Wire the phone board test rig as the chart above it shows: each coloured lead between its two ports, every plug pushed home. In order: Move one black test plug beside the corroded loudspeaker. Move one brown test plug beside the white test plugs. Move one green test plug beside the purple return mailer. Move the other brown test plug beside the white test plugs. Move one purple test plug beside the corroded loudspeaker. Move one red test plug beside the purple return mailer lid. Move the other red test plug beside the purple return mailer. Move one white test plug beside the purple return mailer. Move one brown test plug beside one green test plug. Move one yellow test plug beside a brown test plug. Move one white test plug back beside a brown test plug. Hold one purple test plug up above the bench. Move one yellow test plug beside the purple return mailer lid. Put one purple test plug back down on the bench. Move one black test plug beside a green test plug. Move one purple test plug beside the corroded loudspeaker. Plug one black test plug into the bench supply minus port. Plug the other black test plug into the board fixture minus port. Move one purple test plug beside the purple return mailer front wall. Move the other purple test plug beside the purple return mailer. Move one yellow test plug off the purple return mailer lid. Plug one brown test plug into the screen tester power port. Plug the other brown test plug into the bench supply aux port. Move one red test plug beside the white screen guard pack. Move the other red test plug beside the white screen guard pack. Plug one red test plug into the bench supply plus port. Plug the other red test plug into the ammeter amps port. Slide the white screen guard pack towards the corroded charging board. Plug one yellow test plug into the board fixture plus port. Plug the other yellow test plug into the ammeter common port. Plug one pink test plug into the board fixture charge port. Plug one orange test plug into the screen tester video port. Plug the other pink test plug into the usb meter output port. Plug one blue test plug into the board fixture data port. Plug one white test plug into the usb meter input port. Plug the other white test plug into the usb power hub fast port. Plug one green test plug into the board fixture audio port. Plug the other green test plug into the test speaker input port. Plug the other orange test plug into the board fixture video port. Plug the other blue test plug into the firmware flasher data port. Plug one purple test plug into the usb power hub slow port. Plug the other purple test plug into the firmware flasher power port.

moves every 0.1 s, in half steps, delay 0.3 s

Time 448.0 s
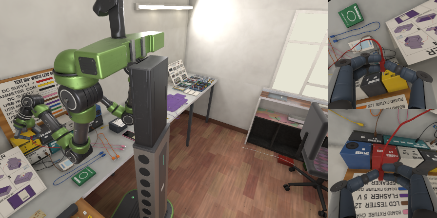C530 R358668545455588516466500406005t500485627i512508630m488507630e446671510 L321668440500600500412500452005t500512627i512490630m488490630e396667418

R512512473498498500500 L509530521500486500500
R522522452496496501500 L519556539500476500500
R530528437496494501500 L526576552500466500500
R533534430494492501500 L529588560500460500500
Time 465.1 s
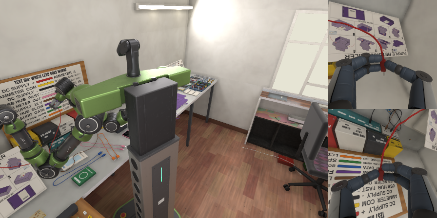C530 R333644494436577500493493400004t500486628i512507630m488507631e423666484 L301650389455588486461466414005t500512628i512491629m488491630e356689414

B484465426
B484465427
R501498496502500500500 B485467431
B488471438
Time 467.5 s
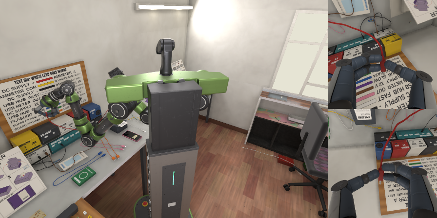C530 R402644554442576528450494413004t500486628i512507630m488507631e479666506 L328649473452588506428466439005t500512628i512491629m488491630e388689474

R480518479499496496500 L487540492503496492500
R460536465497492494500 L474576487506494485500
R442548452495490491500 L462606481507492479500
R425562440495488489500 L452630478510490473500
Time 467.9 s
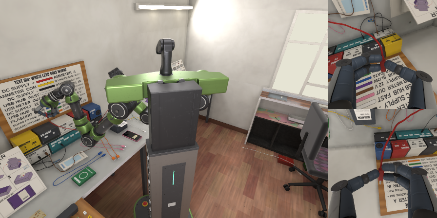C530 R401645553442577527451494413004t500486628i512507630m488507631e479666506 L327650473453588506428466439005t500512628i512491629m488491630e388689473

R416572429494486487500 L447644475510488469500
R411578426494484485500 L443652474512488469500
R411580424494484485500 L443654474512490469500
R416574429496484487500 L443654474512490469500
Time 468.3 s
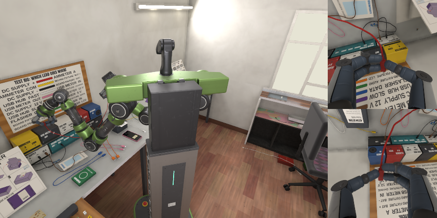C530 R391653546445580522455494411004t500486628i512507630m488507631e477665502 L321667470464593508428478434005t500512628i512491629m488491630e393694469

R426566436498486488500 L445656475512492469500
R442550450497488492500 L443654473512492469500
R458536462497492494500 L443652473512492471500
R479520477 L443642473512492473500
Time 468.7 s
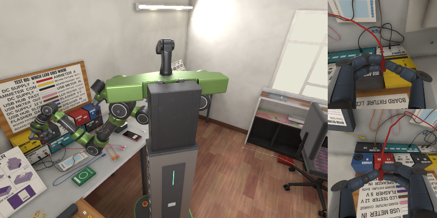C530 R376666534451586515463495407004t500486628i512507630m488507631e473659496 L311693466481597512430496429005t500512628i512491629m488491630e397697464

R491508489 L445630471511494479500
R501502496 L450604469508496487500
L454580468505498493500
L457556470
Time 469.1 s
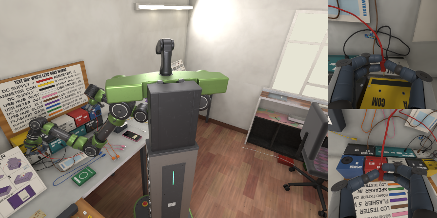C530 R369672528453588512467495406004t500486628i512507630m488507631e470653493 L302718462498598519433512426005t500512628i512491629m488491630e395696460

L465540473
L476524483
hold
hold
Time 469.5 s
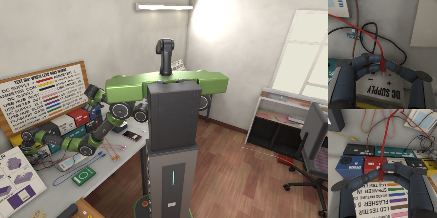C530 R369673528453588512467495406004t500486628i512507630m488507631e470653493 L294732457503598522435518426005t500512628i512491629m488491630e389692457

hold
hold
hold
hold
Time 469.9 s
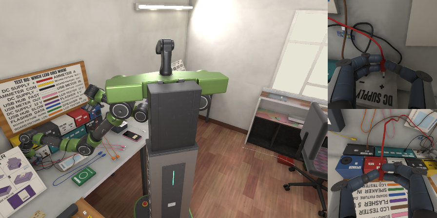C530 R369673528453588512467495406004t500486628i512507630m488507631e470653493 L292734456503598522435518426005t500512628i512491629m488491630e387690456

hold
hold
Lt500494498i500506497m500505498
L500496498
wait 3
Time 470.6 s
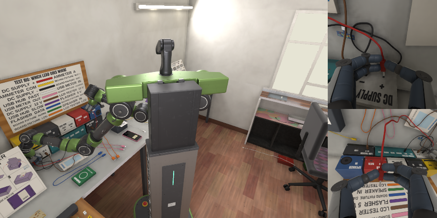C530 R369673528453588512467495406004t500486628i512507630m488507631e470653493 L292734456502598521435518426005t500512628i512491629m488491630e388690456

L500496500500502500500
L500494500498504500500
L498492502
L498494502498506500500
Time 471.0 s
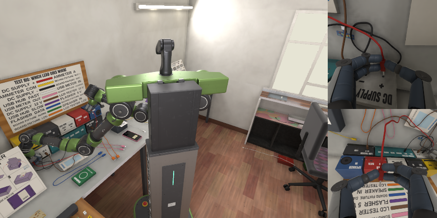C530 R369673528453588512467495406004t500486628i512507630m488507631e470653493 L291734456502598521435518426005t500512629i512491629m488491631e387690456

L496496501500504500500
L496496503
L494496503
L493496505
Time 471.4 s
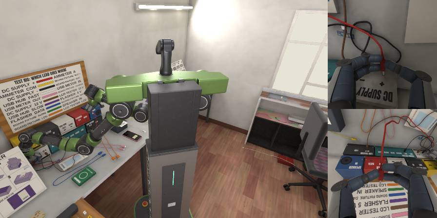C530 R369673528453588512467495406004t500486628i512507630m488507631e470653493 L291733456503598520433517428005t500512629i512491629m488491631e387690457

hold
hold
hold
hold
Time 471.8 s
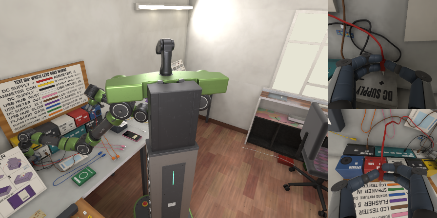C530 R369672528453588512467495406004t500486628i512507630m488507631e470653493 L290733457504598520433518428005t500512629i512491629m488490631e385689457

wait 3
L496494503t500490494i500508495m500509495
Lt500487491i500511493m500512493
L493492507
L489492509t500486490i500511494m500513492
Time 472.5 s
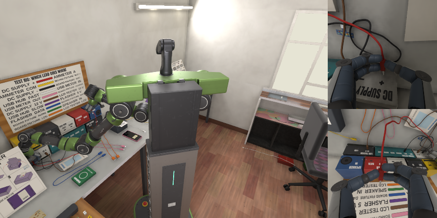C530 R369672528453588512467495406004t500486628i512507630m488507631e470653493 L290733457504598521433518428005t500512629i512491629m488490631e385688457

L484492512t500487491
L480492514
L478492517
L473490519
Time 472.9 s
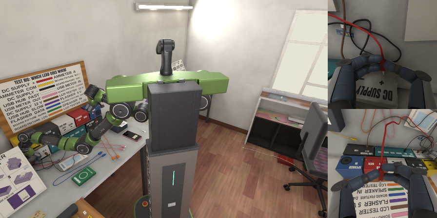C530 R369672528453588512467495406004t500486628i512507630m488507631e470653493 L290733457504598520433518428003t500511627i512491629m488490631e385688457

L471490520
L467490522
L467488522
hold
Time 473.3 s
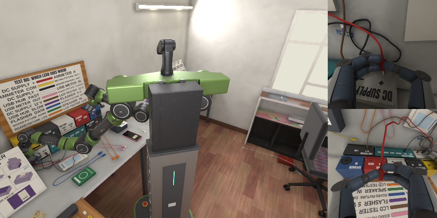C530 R370672527453588512467495406004t500486628i512507630m488507631e470653493 L290733457505598520433518428003t500510627i512490630m488490631e384687457

hold
hold
L482486512
L487486508
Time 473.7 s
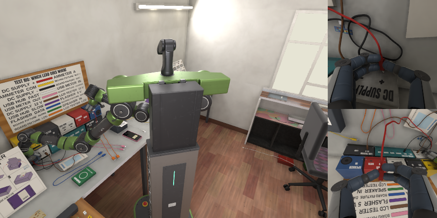C530 R370672527453588512467495406004t500486628i512507630m488507631e470652493 L288734458504598521433518428003t500509627i512489631m488489632e383686458

hold
hold
L487486508
hold
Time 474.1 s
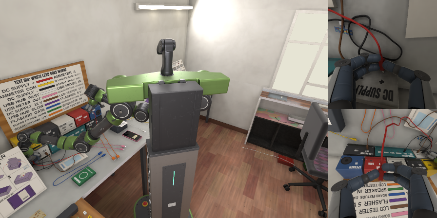C530 R369672527453588512467495406004t500486628i512507630m488507631e470653493 L288734458505598520433518428003t500509626i512489630m488489632e383686458

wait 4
L494488503
L500488500
L504488497
L507488495
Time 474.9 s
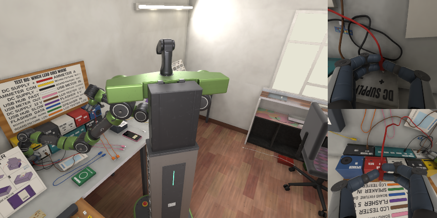C530 R369672528453588512467495406004t500486628i512507630m488507631e470653493 L288734458505598520433518428003t500509626i512489630m488489632e383687458

L507488495
hold
L502490496
L500492498
